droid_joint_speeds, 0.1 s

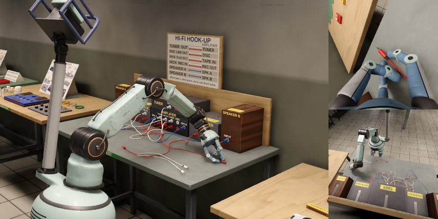R joints 1 43 74 -51 65 -60, 577 -184 20, -2 -71 -71, 3 71 -71, 28, tips 0 28 102, 16 9 146, -17 9 147. Torso joints 164. Base. Camera -931 -1426 745, 66 72 -24, 74 -68 0

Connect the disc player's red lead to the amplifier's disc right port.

[0.00, 0.04, -0.02, 0.00, -0.01, 0.01, 0.80, 0.000, 0.000, 0.000, 0.000, 0.000, 0.000, 0.000, 0.000, 0.000, 0.000, 0.000, 0.000, 0.00]
